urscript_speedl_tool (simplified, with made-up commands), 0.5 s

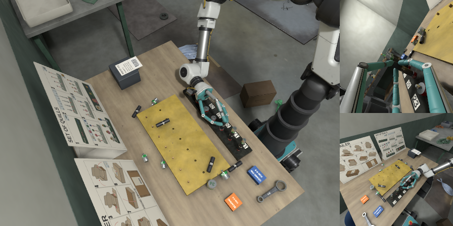R 188 862 447, 45 2 -89, -2 100 1, 14, tips 0 -14 199, 11 6 199, -12 6 199. Base. Camera 946, -3 87 50, 100 4 0

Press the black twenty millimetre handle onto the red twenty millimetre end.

speedl(in_tool([0.001, 0.010, 0.002, 0.02, 0.00, 0.00]), a=5)
rq_move(254)
set_thumb([0.000, 0.000, 0.000])
set_index([0.000, 0.000, 0.000])
set_middle([0.000, 0.000, 0.000])
set_base([0.000, 0.000, 0.000])
